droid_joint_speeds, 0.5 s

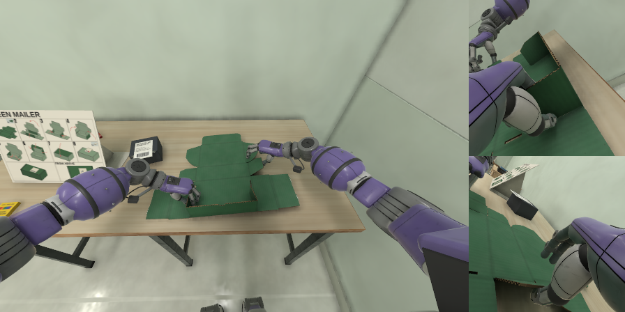R joints 42 39 -42 68 117 -44 -80, 528 -162 64, 25 41 -87, 45 75 48, 47, tips 15 15 124, 24 77 125, 6 77 125, -10 40 66. L joints 54 43 -72 76 119 -60 -84, 384 111 17, -14 -25 -96, 4 97 -26, 0, tips 17 -42 123, 25 -53 126, 6 -54 125, -11 -43 56. Torso joints 537. Base. Camera 84 -11 572, 68 -9 -73, -14 -99 0

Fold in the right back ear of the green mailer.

[0.34, -0.18, -0.34, 0.00, -0.40, -0.12, 0.41, 0.53, -0.001, 0.002, 0.000, 0.000, 0.000, 0.000, 0.000, 0.000, 0.000, 0.000, 0.000, 0.000, 0.26, -0.01, -0.31, 0.25, -0.47, 0.11, 0.61, 0.99, 0.000, 0.000, 0.000, 0.000, 0.000, 0.000, 0.000, 0.000, 0.000, 0.000, 0.000, 0.000, 0.000, 0.000, 0.000, 0.000]
